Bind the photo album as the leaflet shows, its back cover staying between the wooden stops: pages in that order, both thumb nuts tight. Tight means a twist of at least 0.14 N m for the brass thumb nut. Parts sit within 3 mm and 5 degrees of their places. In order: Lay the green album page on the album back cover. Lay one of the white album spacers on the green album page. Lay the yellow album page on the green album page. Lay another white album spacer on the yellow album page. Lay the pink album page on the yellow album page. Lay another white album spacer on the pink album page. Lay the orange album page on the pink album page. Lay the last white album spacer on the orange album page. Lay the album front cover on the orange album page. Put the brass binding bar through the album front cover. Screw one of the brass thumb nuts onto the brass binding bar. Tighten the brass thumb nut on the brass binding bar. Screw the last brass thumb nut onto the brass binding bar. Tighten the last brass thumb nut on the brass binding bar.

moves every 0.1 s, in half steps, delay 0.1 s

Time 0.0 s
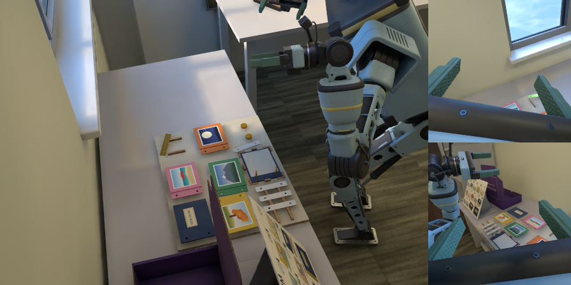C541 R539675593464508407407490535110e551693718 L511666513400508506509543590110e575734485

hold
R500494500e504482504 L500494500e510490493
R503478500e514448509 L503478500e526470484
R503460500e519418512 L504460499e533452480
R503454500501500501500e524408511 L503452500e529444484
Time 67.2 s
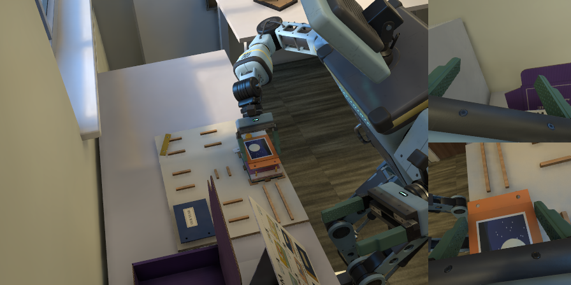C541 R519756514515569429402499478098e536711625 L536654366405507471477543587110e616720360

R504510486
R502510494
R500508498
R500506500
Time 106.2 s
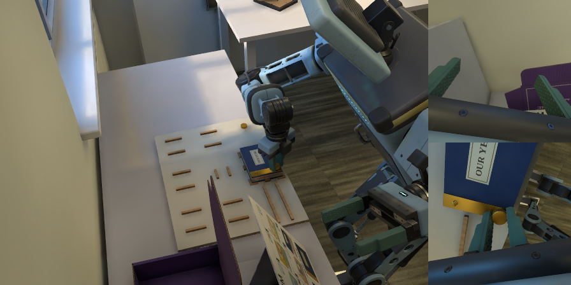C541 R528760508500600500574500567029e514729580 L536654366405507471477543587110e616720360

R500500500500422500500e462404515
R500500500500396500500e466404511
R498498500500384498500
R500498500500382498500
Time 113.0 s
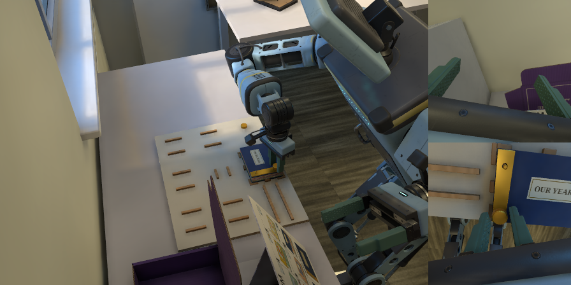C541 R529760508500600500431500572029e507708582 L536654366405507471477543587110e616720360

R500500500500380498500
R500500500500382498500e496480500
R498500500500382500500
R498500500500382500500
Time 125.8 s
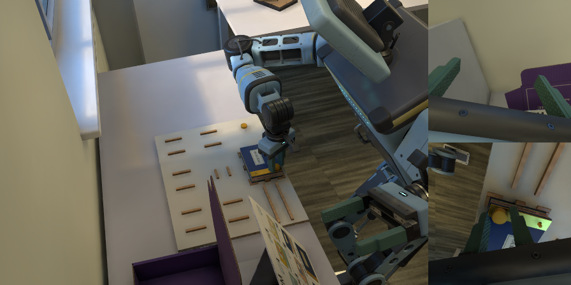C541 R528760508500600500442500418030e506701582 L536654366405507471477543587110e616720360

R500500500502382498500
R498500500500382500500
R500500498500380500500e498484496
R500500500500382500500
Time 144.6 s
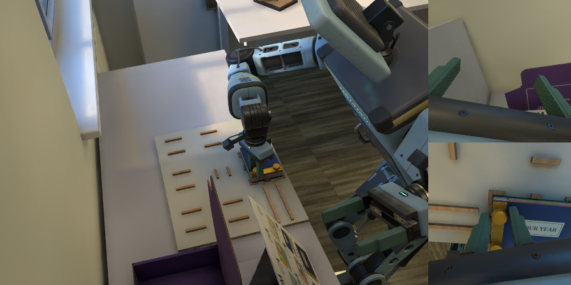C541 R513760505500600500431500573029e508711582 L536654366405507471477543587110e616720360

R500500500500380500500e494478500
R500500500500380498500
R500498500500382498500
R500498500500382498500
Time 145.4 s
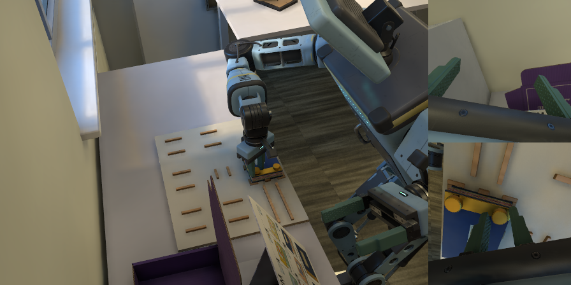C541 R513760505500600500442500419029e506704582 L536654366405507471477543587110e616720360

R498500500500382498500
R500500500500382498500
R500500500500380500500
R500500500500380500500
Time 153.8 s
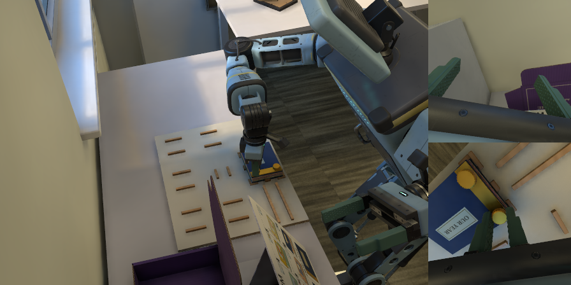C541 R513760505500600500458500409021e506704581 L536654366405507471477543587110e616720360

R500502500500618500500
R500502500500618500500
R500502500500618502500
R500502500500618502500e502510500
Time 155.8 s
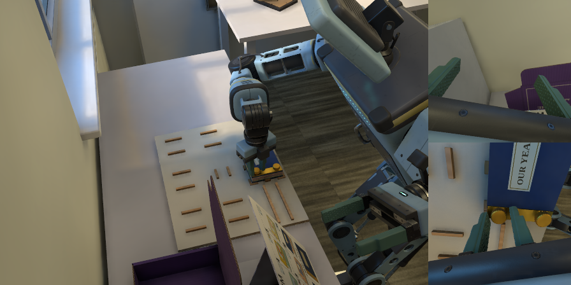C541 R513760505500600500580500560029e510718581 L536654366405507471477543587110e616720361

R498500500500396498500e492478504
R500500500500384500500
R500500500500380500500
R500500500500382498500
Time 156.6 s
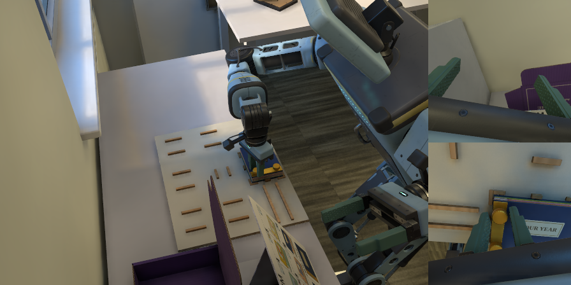C541 R513760505500600500430500572029e507710581 L536654366405507471477543587110e616720360

R500500500500382500500
R500498500500382498500
R500500500500380498500
R498500500500382498500e496482500
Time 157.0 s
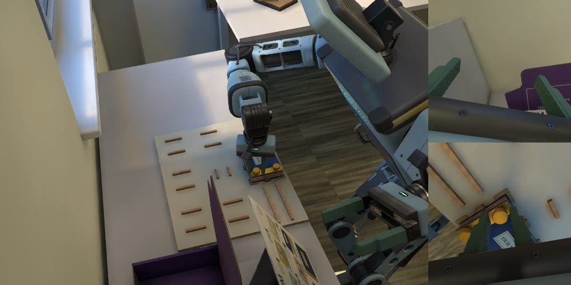C541 R513760505500600500400500492029e507707581 L536654366405507471477543587110e616720360

R500500500500382500500
R500500500500382500500
R500500500500382498500
R500500500500382498500
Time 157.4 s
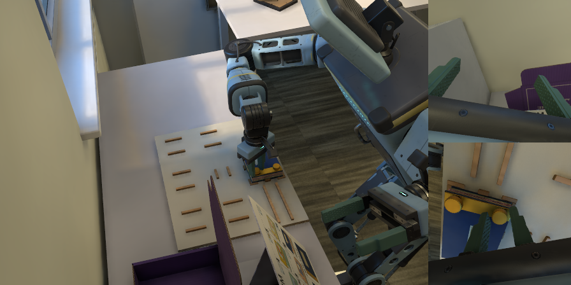C541 R513760505500600500442500419029e506704581 L536654366405507471477543587110e616720360

R500500500500380498500e498484500
R500500500500382498500
R500500500500382500500
R500500500500382500500
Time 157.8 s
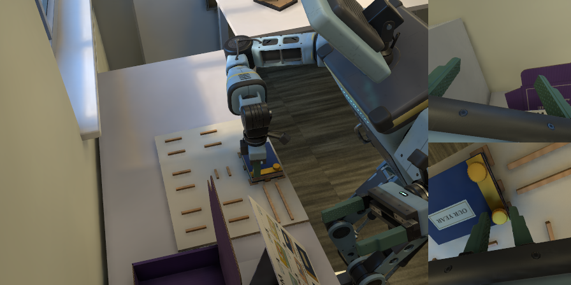C541 R513760505500600500526500403029e506702581 L536654366405507471477543587110e616720361

R498498500500382498500
R500500500500382498500e498484500
R500500500500384500500
R500500500500406500500
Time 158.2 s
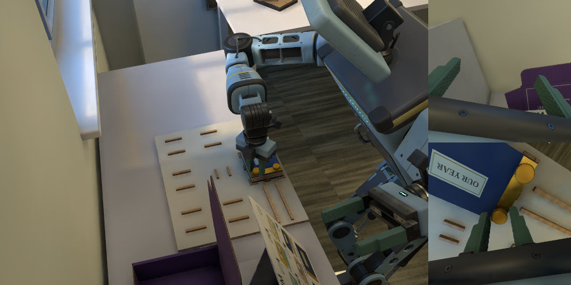C541 R513760505500600500590500457029e506699581 L536654366405507471477543587110e616720361

R500500500500434500500
R500500500500464500500
hold
hold
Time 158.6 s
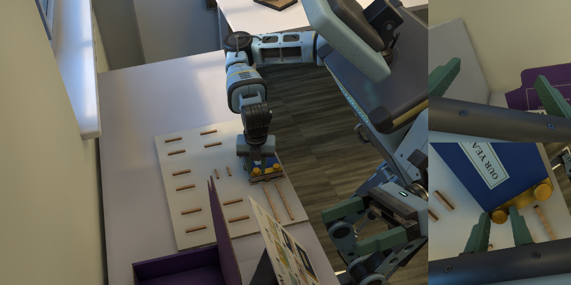C541 R513760505500600500599500488029e506698581 L536654366405507471477543587110e616720361

hold
R500500500500524500471
R500502500500552500500
R500502500500582500500
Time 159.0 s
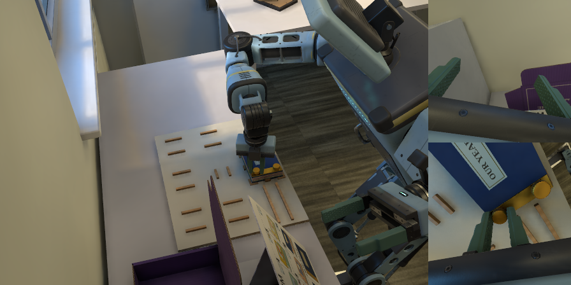C541 R513760505500600500595500470021e506699581 L536654366405507471477543587110e616720361

R500502500500606500500e500506500
R500502500500616500500
R500502500500620500500
R500502500500620502500
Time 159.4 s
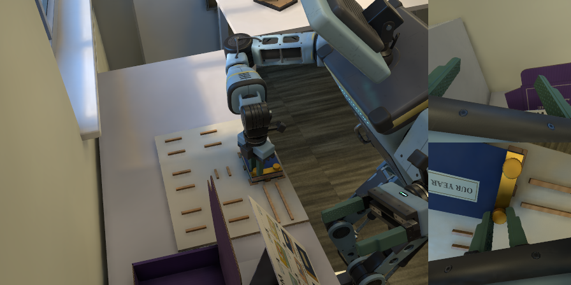C541 R513760505500600500543500410020e506701581 L536654366405507471477543587110e616720360

R500502500500618502500
R500502500500618500500e502508500
R500502500500618500500
R500502500500618500500
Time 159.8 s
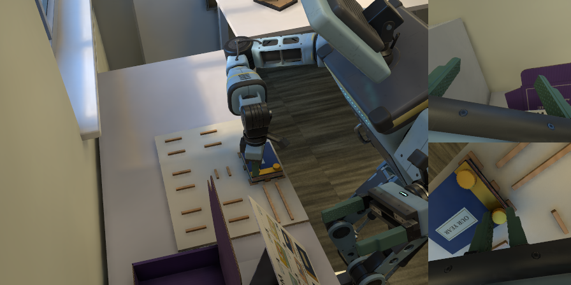C541 R513760505500600500458500409020e506703581 L536654366405507471477543587110e616720361

R500502500500618502500
R500502500500620502500
R500502500500620502500e502510500
R500502500500618500500
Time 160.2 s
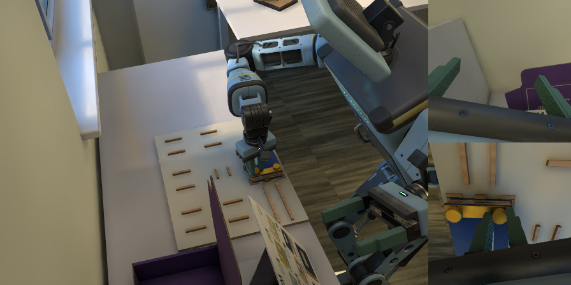C541 R513760505500600500403500474020e507706581 L536654366405507471477543587110e616720361

R500502500500618500500
R500502500500618502500
R500502500500618502500
R500502500500620502500e502512500
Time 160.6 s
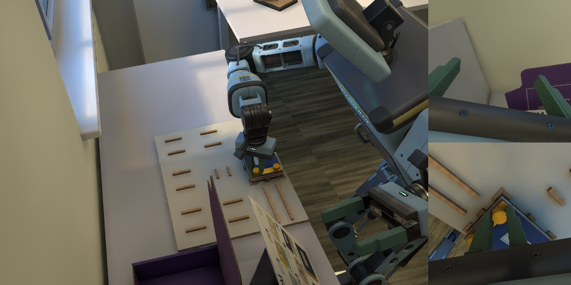C541 R513760505500600500418500558020e508710581 L536654366405507471477543587110e616720361

R500500500500618500500
R500500500500620500500
R500500500502618500500
R500500500502618502500
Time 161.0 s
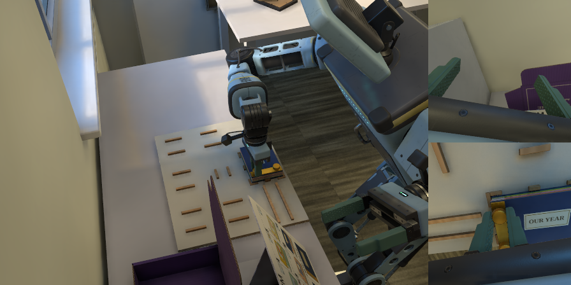C541 R513760505501600500492500600020e508713581 L536654366405507471477543587110e616720360

R500500500500618502500
R500500500500618502500e504514498
R502502500500614500500
R502500500500594500500
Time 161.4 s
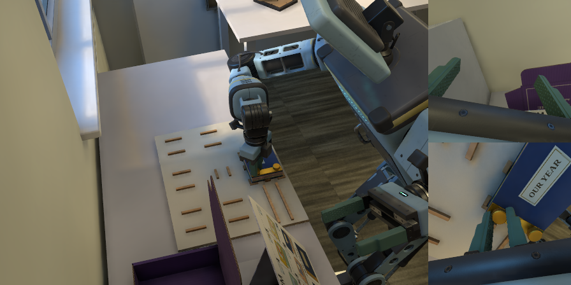C541 R513760505500600500571500571020e509717581 L536654366405507471477543587110e616720360

R502500500500564500510
R500500500500512500509
R500500500500464500500
R500500500500422500500
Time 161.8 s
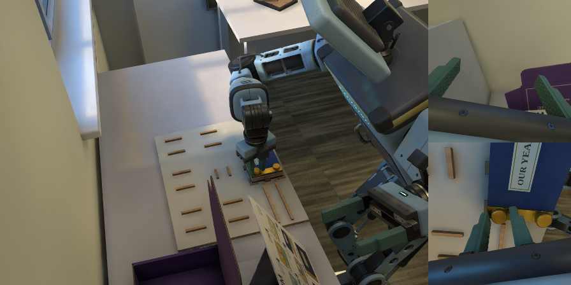C541 R513760505500600500580500560029e510718581 L536654366405507471477543587110e616720360

R500500500500394498500
R500500500500382498500e492474504
R500500500500382500500
R500500500500382500500
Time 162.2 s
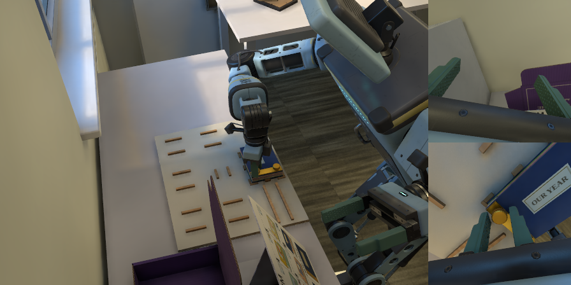C541 R513760505500600500510500599029e508713581 L536654366405507471477543587110e616720360

R500500500500382498500
R498500500500380498500
R500500500498380498500
R500500500498382498500e496480504
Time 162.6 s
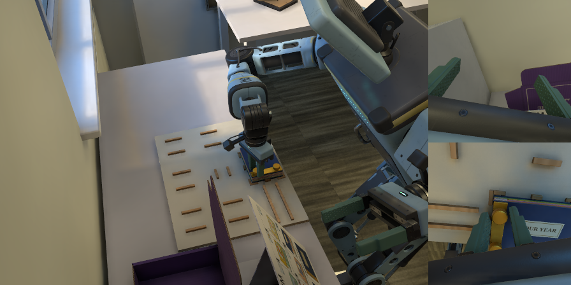C541 R513760505501600500430500571029e508711581 L536654366405507471477543587110e616720360

R500500500500382500500
R498498500500382500500
R500500500500382498500
R500500502500382498500
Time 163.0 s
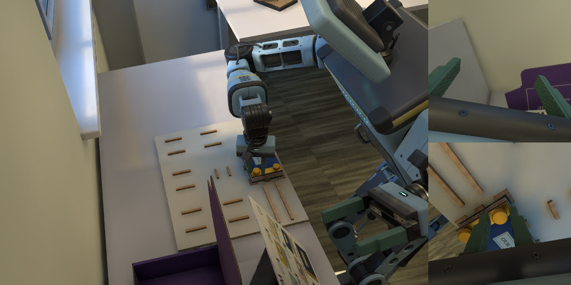C541 R513760505500600500400500492029e507707581 L536654366405507471477543587110e616720360

R500500502500382500500
R500500500498382500500e498482502
R500500498500382498500
R500500500500382498500
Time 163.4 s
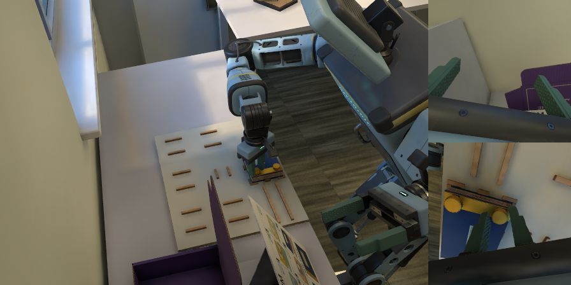C541 R513760505500600500442500418029e506704581 L536654366405507471477543587110e616720360

R500500500500382498500
R500500500500382500500
R500500500500382500500
R500500500500382498500e498482500
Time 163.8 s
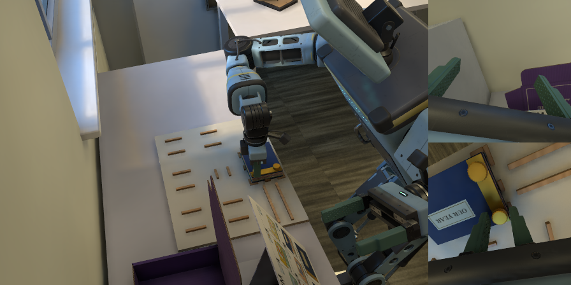C541 R513760505500600500527500404029e506702581 L536654366405507471477543587110e616720360

R500498500500382498500
R500500500500380500500
R500500500500386500500
R498500500500408500500
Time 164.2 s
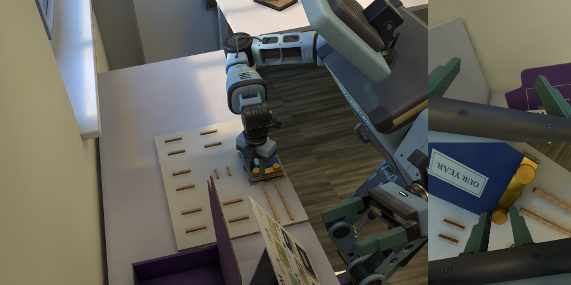C541 R513760505500600500591500457029e506699581 L536654366405507471477543587110e616720361

R500500500500434500500
R500500500500464500500
hold
hold
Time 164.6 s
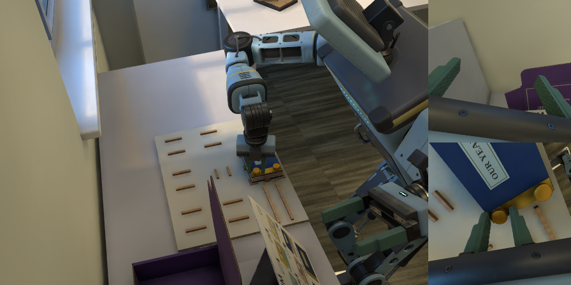C541 R513760505500600500599500488029e506699581 L536654366405507471477543587110e616720361

hold
R500500500500524500471
R500502500500550500500
R500502500500578500500e500502498
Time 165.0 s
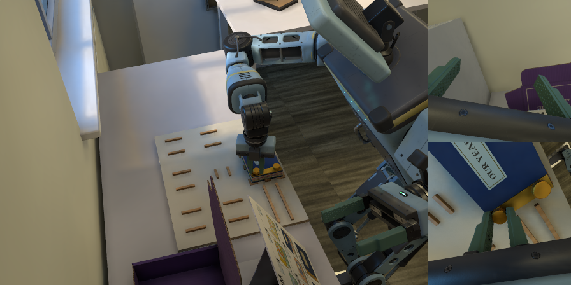C541 R513760505500600500595500470020e506699581 L536654366405507471477543587110e616720361

R500502500500598500500
R500502500500608500500
R500502500500610500500
R500502500500612502500
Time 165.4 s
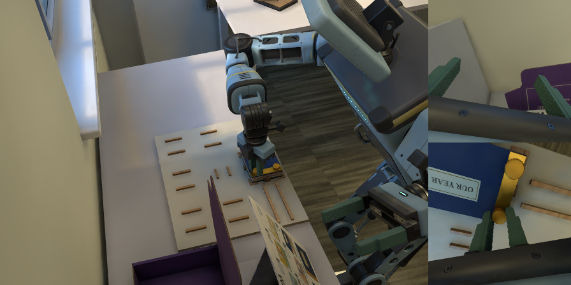C541 R513760505500600500548500413020e506701581 L536654366405507471477543587110e616720361

R500502500500612502500e500508500
R500502500500612500500
R500502500500610500500
R500502500500610500500
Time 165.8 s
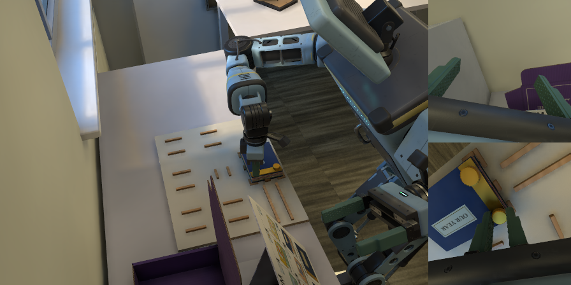C541 R513760505500600500469500405020e506703581 L536654366405507471477543587110e616720360

R500502500500612500500
R500502500500612500500e502508500
R500502500500612502500
R500502500502610502500
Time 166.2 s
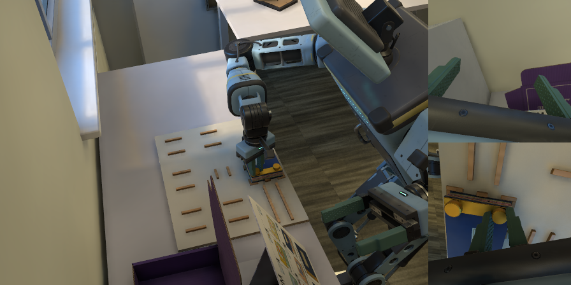C541 R513760505500600500409500459020e507706582 L536654366405507471477543587110e616720360

R500502500500610500500
R502502500500610500500
R502502500500610502500
R502502500500610502500e502510500
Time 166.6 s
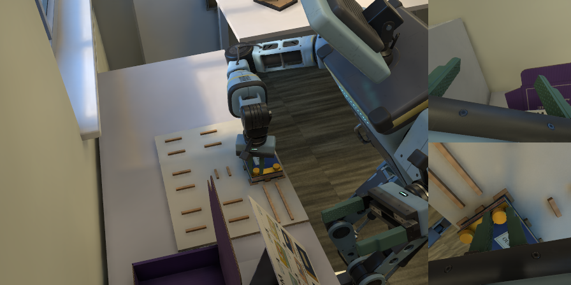C541 R513760505500600500407500538020e507709581 L536654366405507471477543587110e616720360

R500502500500612500500
R502502500500612500500
R502502500500612500500
R500502500500614500500
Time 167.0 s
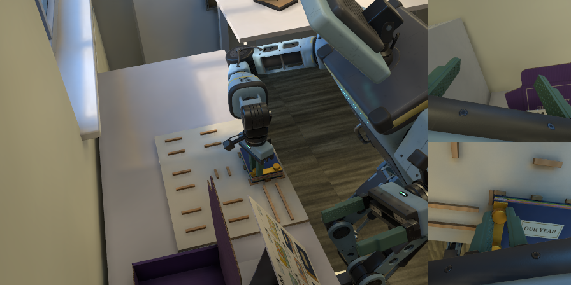C541 R513760505500600500464501593021e508712582 L536654366405507471477543587110e616720360

R500500500502614500500e502510496
R500500500502612500500
R500500500500606502500
R500500500500588502500
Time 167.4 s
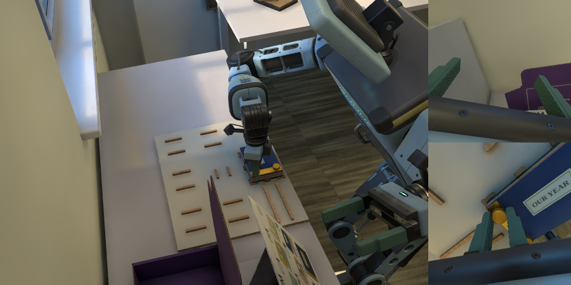C541 R513760505500600499543500590022e509715581 L536654366405507471477543587110e616720360

R500500502502566500500
R500500502502536500500
R500500502500514500500
hold
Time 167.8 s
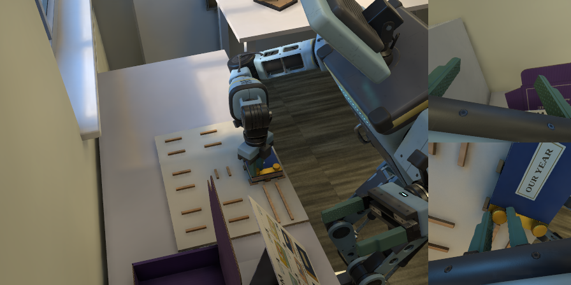C541 R513760505500600500569500572021e509717581 L536654366405507471477543587110e616720360

hold
R502500500500522500500
R502500500502544500500
R502500500502552500500
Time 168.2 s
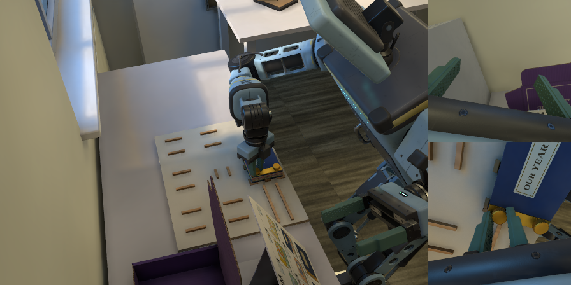C541 R513760505500600500580500560021e510718580 L536654366405507471477543587110e616720360

R500502502500548500500
R500502502500530500500
hold
hold
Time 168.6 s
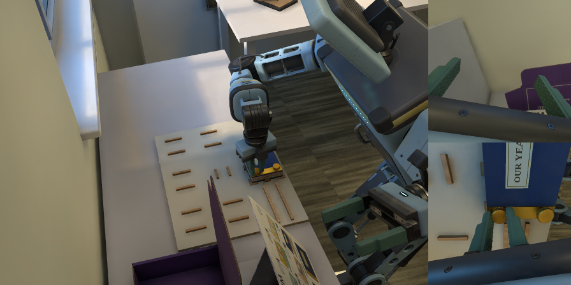C541 R513760505500600500591500541020e510719580 L536654366405507471477543587110e616720360

R502500502500502500514
hold
hold
hold
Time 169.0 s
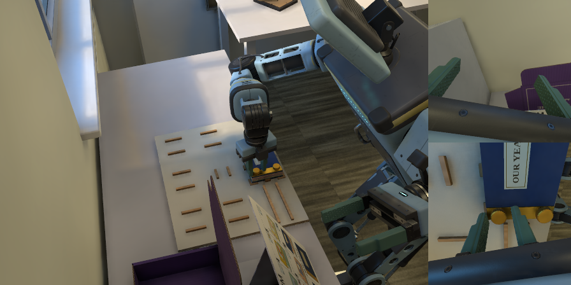C541 R513760505500600500592500540034e510719581 L536654366405507471477543587110e616720360

hold
R498494500
R498486500500498500508
R498472502500492500500e492478500
R496462506500486500519e488460506
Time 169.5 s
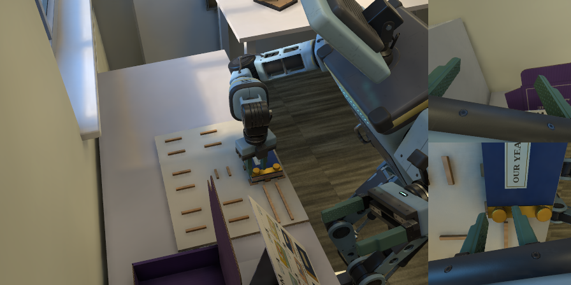C541 R513757505500600500591500542042e509717580 L536654366405507471477543587110e616720360

R490456512500474500500e490450514
R486454518500462498513e492442520
R482456522500452498500e494444524
R482460524500448500514e498458524
